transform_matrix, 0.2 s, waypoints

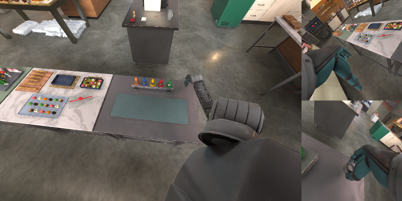R 201 -735 54, 0 0 -100, 29 -96 0, 38, tips 15 19 124, 23 72 126, 5 72 125, -10 40 60. L 553 293 437, 0 0 -100, -100 0 0, 96, tips 15 12 123, 21 -106 124, 4 -106 125, -13 -107 122. Base. Head -60 62. Camera 192 -56 819, 24 -41 -88, -86 -50 0
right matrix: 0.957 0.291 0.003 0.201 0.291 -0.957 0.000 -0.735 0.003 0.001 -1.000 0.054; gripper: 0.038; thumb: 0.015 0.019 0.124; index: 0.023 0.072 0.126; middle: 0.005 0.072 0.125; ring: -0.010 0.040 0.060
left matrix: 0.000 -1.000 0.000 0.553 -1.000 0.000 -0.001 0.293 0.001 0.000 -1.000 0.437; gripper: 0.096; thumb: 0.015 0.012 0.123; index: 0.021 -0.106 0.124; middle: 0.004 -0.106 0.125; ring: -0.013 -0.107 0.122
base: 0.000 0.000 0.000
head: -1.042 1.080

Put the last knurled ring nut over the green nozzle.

right matrix: 0.801 0.598 0.001 0.256 0.598 -0.801 -0.003 -0.695 -0.001 0.003 -1.000 0.119; gripper: 0.023; thumb: 0.017 0.041 0.120; index: 0.022 0.061 0.123; middle: 0.005 0.061 0.122; ring: -0.010 0.041 0.057
left matrix: 0.000 -1.000 0.000 0.553 -1.000 0.000 -0.001 0.292 0.001 0.000 -1.000 0.437
head: -1.027 1.077
